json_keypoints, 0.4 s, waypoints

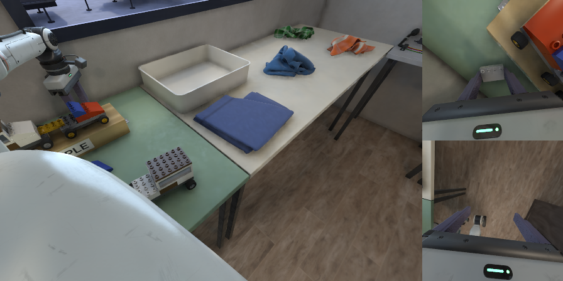R 510 -290 308, 0 0 -100, -4 -100 0, 128. L 295 776 19, 0 0 -100, -72 -69 0, 63. Base. Head 37 46. Camera 134 49 464, 55 42 -73, 60 -80 0
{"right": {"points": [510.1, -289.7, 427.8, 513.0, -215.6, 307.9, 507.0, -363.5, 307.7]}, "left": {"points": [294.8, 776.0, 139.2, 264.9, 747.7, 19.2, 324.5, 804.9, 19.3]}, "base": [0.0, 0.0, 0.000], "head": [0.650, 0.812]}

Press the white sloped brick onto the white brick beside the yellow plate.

{"right": {"points": [509.9, -289.9, 427.8, 512.9, -215.8, 308.0, 506.9, -363.7, 307.7]}, "left": {"points": [301.4, 759.8, 243.9, 275.6, 734.3, 124.1, 326.2, 784.8, 123.8]}}
